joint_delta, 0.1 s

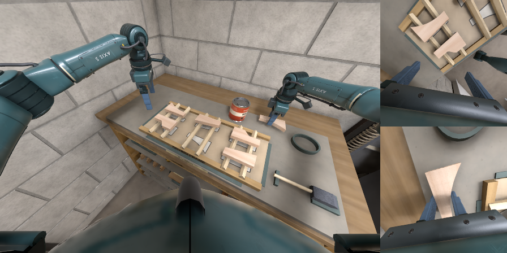R joints 88 46 -102 58 -84 78 -52, 573 -401 50, 1 0 -100, -90 45 -1, 34. L joints 91 28 -79 72 -93 101 -39, 559 162 190, 0 -1 -100, -99 -11 0, 110. Torso joints 355. Base. Head 0 46. Camera 110 0 484, 69 0 -72, 0 -100 0

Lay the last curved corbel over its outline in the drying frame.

R546513510531500550518467 L500500500501500500500500 B500500500 E501500
